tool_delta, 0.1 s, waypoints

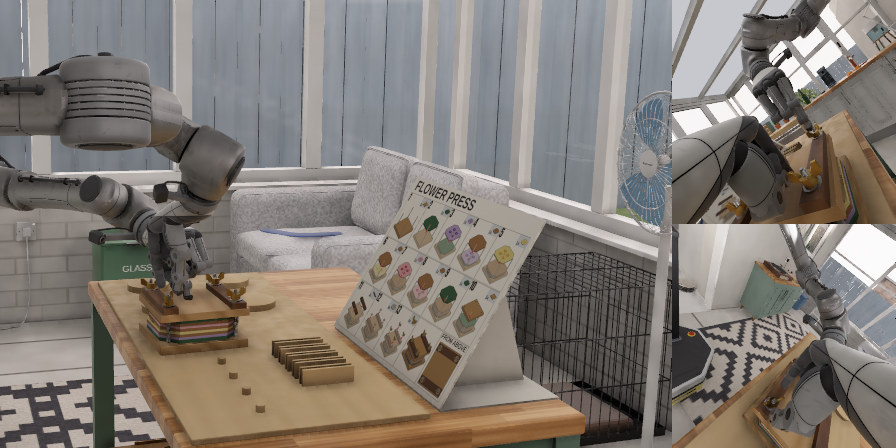R -249 404 1593, 0 100 0, -61 0 79, 18, tips 15 26 134, 16 76 136, 7 47 80, -11 44 71. L -228 442 1675, 39 81 -44, -53 59 61, 0, tips 23 -48 87, 20 -49 134, 6 -47 81, -10 -43 72. Base. Camera 526, 1 19 98, 100 -3 0

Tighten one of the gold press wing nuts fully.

R499500518500500501492t501504500i500493500m500501500r500500499 L499508509500500499500t500500500i502510495m500500501r499500500 B501500500
